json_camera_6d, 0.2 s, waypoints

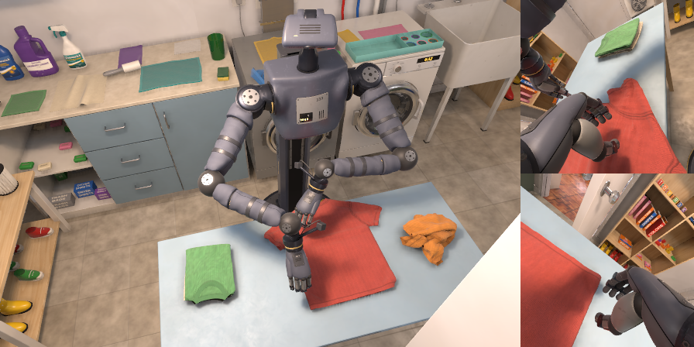R 145 362 1219, 6 65 76, 22 73 -65, 37, tips 14 21 124, 21 73 125, 4 73 125, -13 74 122, -28 76 109. L 168 169 1383, 7 66 75, 62 -62 48, 37, tips 15 -21 124, 21 -73 125, 4 -73 125, -13 -74 122, -28 -76 109. Base. Camera 1237, -6 -66 -75
{"right": {"position": [0.145, 0.362, 1.219], "rotation": [0.973, -0.206, 0.104, 0.224, 0.730, -0.645], "gripper": 0.037, "thumb": [0.014, 0.021, 0.124], "index": [0.021, 0.073, 0.125], "middle": [0.004, 0.073, 0.125], "ring": [-0.013, 0.074, 0.122], "little": [-0.028, 0.076, 0.109]}, "left": {"position": [0.168, 0.169, 1.383], "rotation": [-0.779, -0.436, 0.450, 0.623, -0.617, 0.481], "gripper": 0.037, "thumb": [0.015, -0.021, 0.124], "index": [0.021, -0.073, 0.125], "middle": [0.004, -0.073, 0.125], "ring": [-0.013, -0.074, 0.122], "little": [-0.028, -0.076, 0.109]}, "base": [0.000, 0.000, 0.000]}

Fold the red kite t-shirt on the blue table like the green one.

{"right": {"position": [0.159, 0.382, 1.213], "rotation": [0.953, -0.263, 0.153, 0.298, 0.709, -0.639], "gripper": 0.037, "thumb": [0.015, 0.021, 0.124], "index": [0.021, 0.072, 0.125], "middle": [0.004, 0.073, 0.125], "ring": [-0.013, 0.073, 0.122], "little": [-0.027, 0.076, 0.109]}, "left": {"position": [0.129, 0.182, 1.384], "rotation": [-0.747, -0.471, 0.470, 0.663, -0.588, 0.464], "gripper": 0.037, "thumb": [0.015, -0.021, 0.124], "index": [0.021, -0.073, 0.125], "middle": [0.004, -0.073, 0.125], "ring": [-0.013, -0.073, 0.122], "little": [-0.027, -0.075, 0.109]}, "base": [0.000, 0.000, 0.000]}
